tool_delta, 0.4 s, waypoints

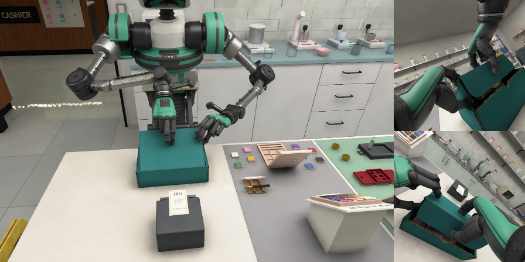R -88 507 752, 3 97 -23, 13 -23 -96, 52, tips 15 16 125, 17 82 125, 0 84 126, -10 41 63, -21 39 57. L 16 518 750, -52 56 -65, 24 82 52, 41, tips 16 -19 124, 23 -75 125, 6 -75 125, -10 -41 66, -21 -39 59. Base. Camera 1485, 0 54 84, 100 0 0

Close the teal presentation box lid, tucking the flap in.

R499500502501500501483t502508499i505496499m506492498r500500500l500500500 L500500501500500500499t502499500i500500500m500501500r500500500l500500500 B500500500
